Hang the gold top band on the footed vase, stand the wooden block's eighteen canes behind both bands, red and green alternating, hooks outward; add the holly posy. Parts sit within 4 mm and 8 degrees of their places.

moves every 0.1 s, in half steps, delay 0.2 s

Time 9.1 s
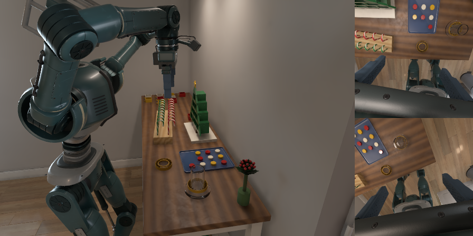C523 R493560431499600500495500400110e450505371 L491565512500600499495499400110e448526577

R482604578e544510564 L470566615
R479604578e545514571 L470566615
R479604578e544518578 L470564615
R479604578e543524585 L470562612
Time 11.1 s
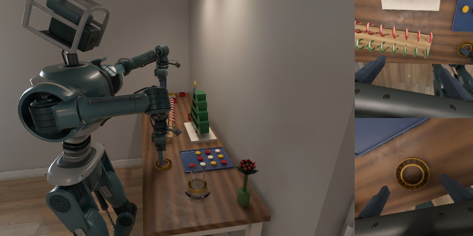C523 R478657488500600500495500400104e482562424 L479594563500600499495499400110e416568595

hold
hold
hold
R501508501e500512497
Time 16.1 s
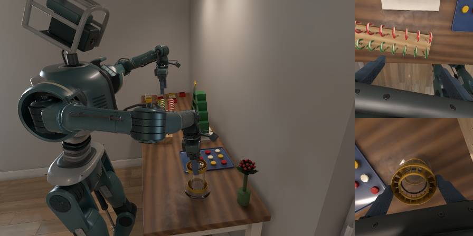C523 R517641443512599498486500401084e482560379 L479594563500600499495499400110e416567595

R501504501503500511500
R501506501501500513500
R501510501501500513500
R500514500503500508500
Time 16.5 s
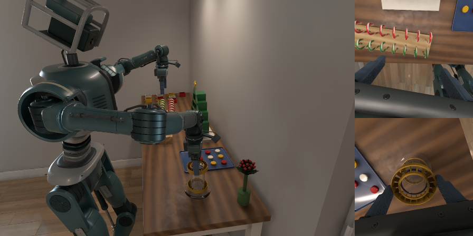C523 R517641443505600499486499401084e482561381 L479594563500600499495499400110e416567594

R500518500503500506500
R500520500
R500518500501498501511
hold
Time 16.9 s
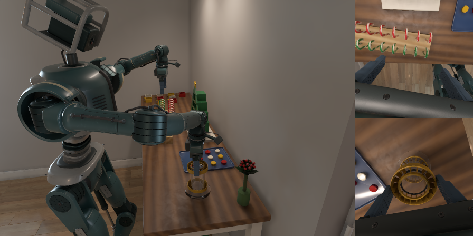C523 R517642443500600499486499401085e482563382 L478594563500600499495499400110e416567595

hold
hold
hold
R500492500
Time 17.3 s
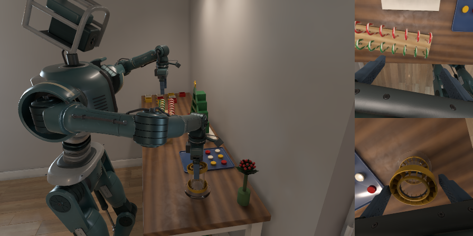C523 R517644443500600500487500401096e482564381 L479594563500600499495499400110e416567595

R500482500
R500464500e500474497 Le500502500
R500452500
R500454500
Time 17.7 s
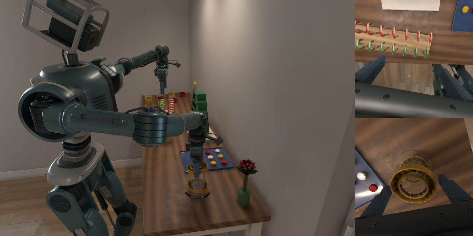C523 R517640443500600500487500401096e482561381 L479594563500600499495499400110e416568595

R500466500
R500480500
hold
hold
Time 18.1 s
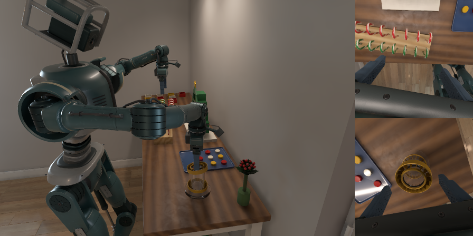C523 R517633443500600500486500401096e482557380 L479594563500600499495499400110e416568594

hold
R500502500499510499500
R499502501496522496500
R497502503493536493500
R496502504490550490500
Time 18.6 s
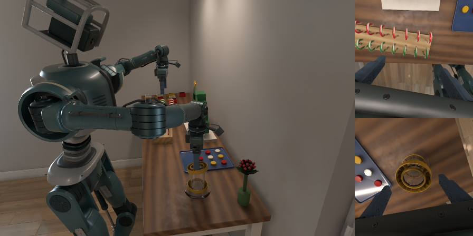C523 R517633443501600499482499402096e482557380 L479594563500600499495499400110e416568594

R497502506489560486500
R497504506489562483500
R497506503491560483500
R497508503494554483500
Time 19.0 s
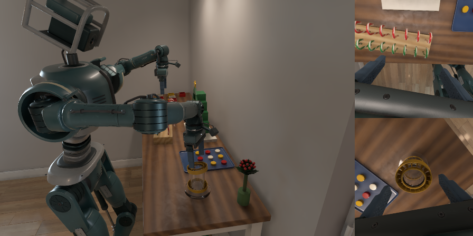C523 R517633444507599490448496415096e483555385 L479594563500600499495499400110e416568594

R500516500497540486500
R503526497497524492500
R504534493499512496500
R506534494
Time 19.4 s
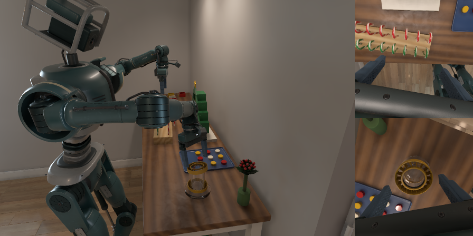C523 R516636444514598483422500437096e484556389 L479594563500600499495499400110e416568594

R504526496
R503516497500498500485
hold
hold
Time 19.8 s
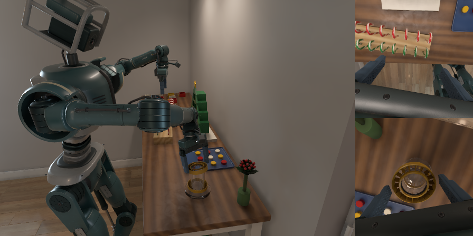C523 R517642443514597482420500440095e484559389 L479594563500600499495499400110e416568594

hold
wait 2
R500500500501500501500
R500498500504500504500
R500498500506500506500
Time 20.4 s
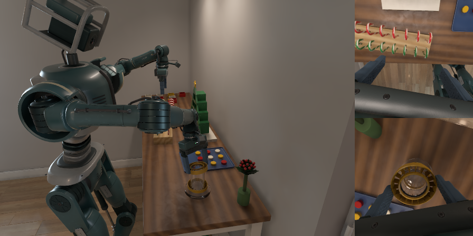C523 R517642443514597482420500439084e484559389 L479594563500600499495499400110e416568594

R501498499508500506500
R501498499510500507500
R501496499510500507500
R501498499508500506500
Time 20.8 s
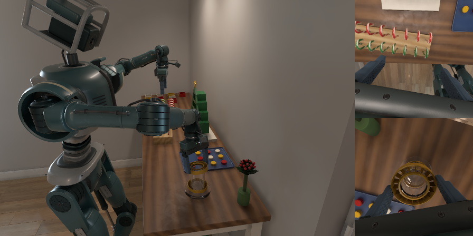C523 R517642443509599488420500440084e483560386 L479594563500600499495499400110e416568594

R501500499508500506500
R501502499507500507500
R501502499507500507500
R501502499508500506500
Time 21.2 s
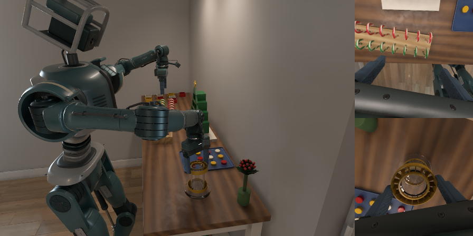C523 R517642443505600494420500439084e483561383 L479594563500600499495499400110e416568595

R500504500508500506500
R500508500507500504500
R500510500503500503500
R500510500
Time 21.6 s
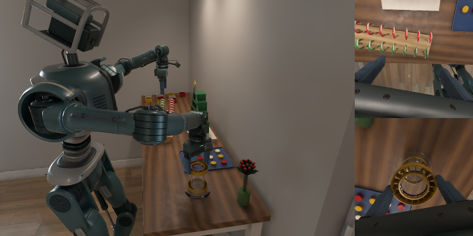C523 R517643442500600500420500439084e482563381 L479594563500600499495499400110e416568594

R500508500
hold
hold
hold
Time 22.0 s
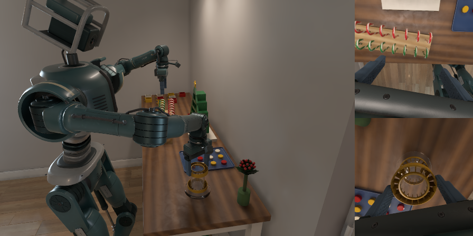C523 R517645442500600500420500440084e482564381 L479594563500600499495499400110e416568594

R500500500500500500512
hold
hold
hold
R500496500
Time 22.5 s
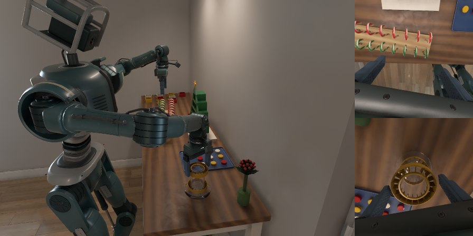C523 R517645442500600500420500440096e482564382 L479594563500600499495499400110e416568594

R500488500
R500474500e500480497
R500456500e499470496
R500452500e499472496
R500458500e497476494
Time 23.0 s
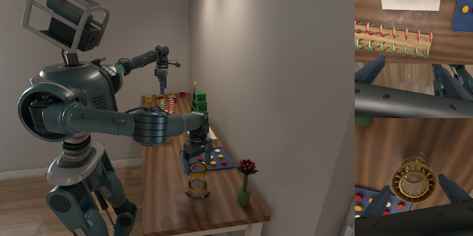C523 R517641442500600500420500440096e482560381 L479594563500600499495499400110e416567594

R500474500
R500488500
hold
hold
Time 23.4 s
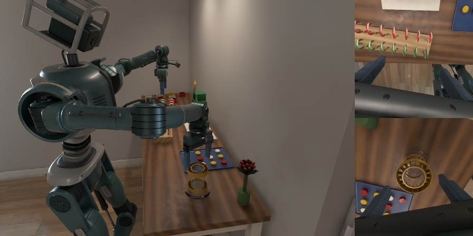C523 R517633443500600500420500440096e482557380 L479594563500600499495499400110e416568594

R499488499 L504508496500500500494
R496474493 L508518492500498500478
R484460476 L516534484501496501500
R470456456 L521548479501496501474
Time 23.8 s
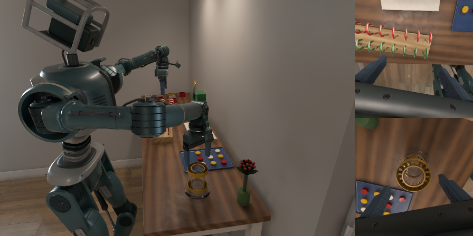C523 R517631442500600500420500440096e481555379 L480596562500600499495499400097e416567595

R455462429 L525558475500496500500
R440474410 L527560473500496500473
R432480398 L528562472499494501500
R431482394 L528562472500494503473
